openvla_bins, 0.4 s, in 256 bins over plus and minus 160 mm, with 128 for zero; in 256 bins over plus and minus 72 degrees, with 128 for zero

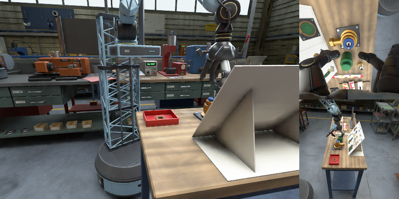R 294 -63 639, 0 96 29, 4 -29 96, 51, tips 0 -38 161, 30 123 159, 0 36 163, -30 122 159. Camera 287, 0 -96 -29

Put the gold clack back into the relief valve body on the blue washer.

173 116 145 128 125 127 86 128 128 128 128 129 127 128 128 128 128 128 128
